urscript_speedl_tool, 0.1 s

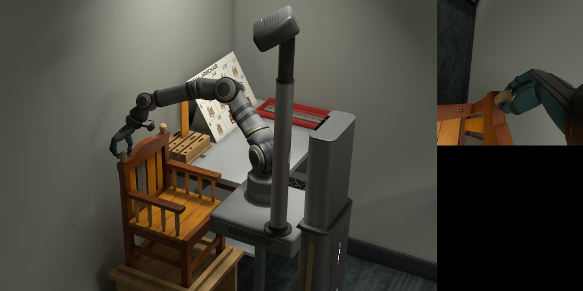R -348 1257 2268, 1 100 1, -94 1 -34, 23, tips 13 20 105, 18 57 106, 3 55 105. Base. Camera 1782, 0 47 88, 100 0 0

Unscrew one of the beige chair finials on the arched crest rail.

speedl(in_tool([0.000, -0.002, -0.003, -0.02, 0.01, -0.92]), a=5)
rq_move(230)
set_thumb([0.000, 0.000, 0.000])
set_index([0.000, 0.000, 0.000])
set_middle([0.000, 0.000, 0.000])
set_base([0.000, 0.000, 0.00])
